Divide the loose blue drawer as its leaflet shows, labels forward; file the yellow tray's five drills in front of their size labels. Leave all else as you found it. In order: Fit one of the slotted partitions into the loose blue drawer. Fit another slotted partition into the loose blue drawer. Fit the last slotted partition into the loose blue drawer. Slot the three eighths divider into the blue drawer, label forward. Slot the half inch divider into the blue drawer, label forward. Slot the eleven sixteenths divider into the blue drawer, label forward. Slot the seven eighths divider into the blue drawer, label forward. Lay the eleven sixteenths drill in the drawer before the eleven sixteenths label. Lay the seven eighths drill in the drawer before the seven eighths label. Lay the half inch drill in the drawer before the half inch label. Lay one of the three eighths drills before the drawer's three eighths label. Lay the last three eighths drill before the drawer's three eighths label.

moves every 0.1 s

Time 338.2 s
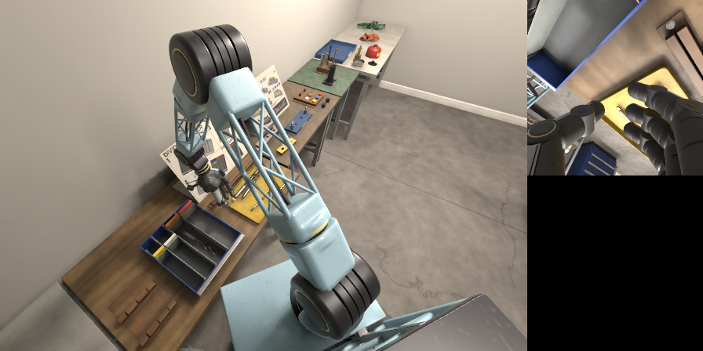C551 R460709381538591483482525595026t500474676i530524678m500524678r470524678e480549352

R525502532493484505500
R526502533493483505500
R526501533493483505500
R525501532493483505500
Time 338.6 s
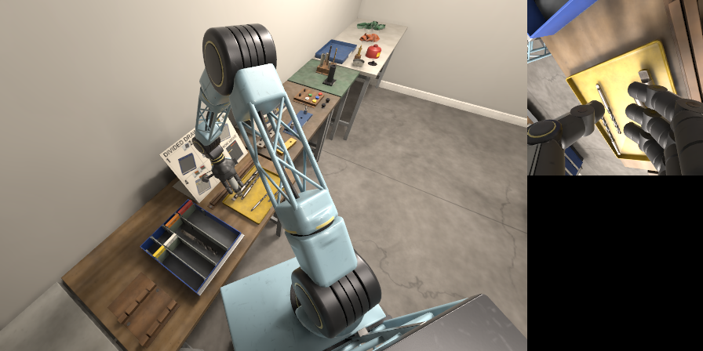C551 R471710396535592482457533584026t500474676i530524678m500524678r470524678e492551362

R524503531493483505500
R522507528493483506500
R518511524493483506500
R514516518494484505500
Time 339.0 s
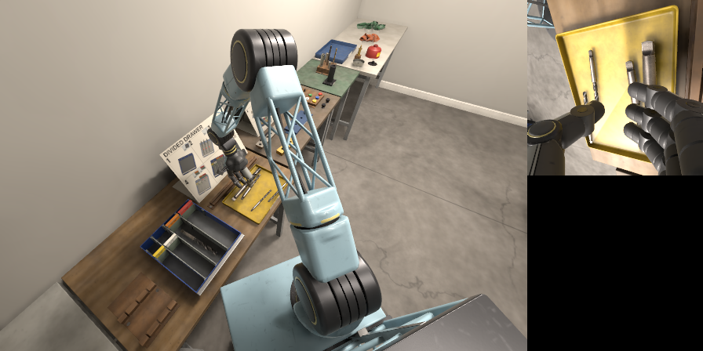C551 R481713410532593480432537563026t500474676i530524678m500524678r470524678e503556371

R508521510495487504500
R504517505497491503500
R502508502
R500501499500499500500
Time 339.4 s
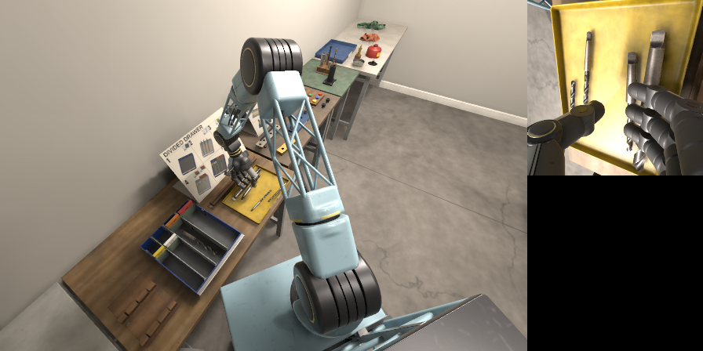C551 R484720413531593480422537550026t500474676i530524678m500524678r470524678e506562376

hold
hold
R502503500500496500500
R504506500500493500500
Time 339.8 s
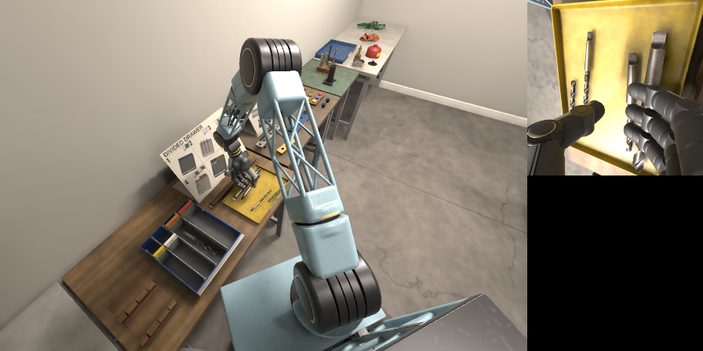C551 R484720413532593481421537548026t500474676i530524678m500524678r470524678e506562376

R504509500500494500500
R503511500500496500500
R502513500
R501513500
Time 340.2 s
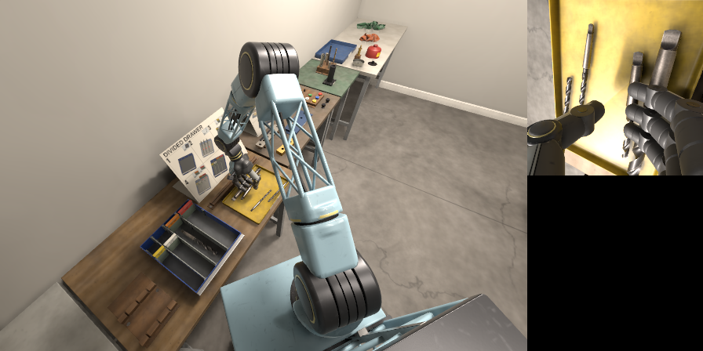C551 R485725413533593482418537543026t500474676i530524678m500524678r470524678e505564377

R500508500
R502506499m500503502r500503502
R510506495r500505502
R519504490m500506503r500506503
